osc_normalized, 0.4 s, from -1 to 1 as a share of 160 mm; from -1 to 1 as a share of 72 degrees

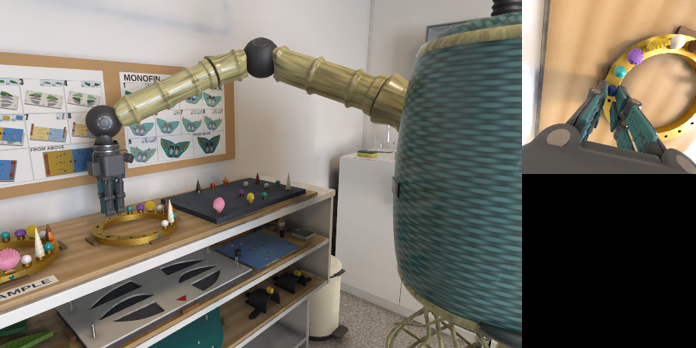R 906 -120 880, 0 0 -100, -87 49 0, 15. Base. Camera 332 661 1162, 19 -96 -21, -98 -20 0

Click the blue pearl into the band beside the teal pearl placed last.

[0.003, -0.005, -0.031, 0.000, 0.000, 0.000, 0.99, 0.000, 0.000, 0.000]
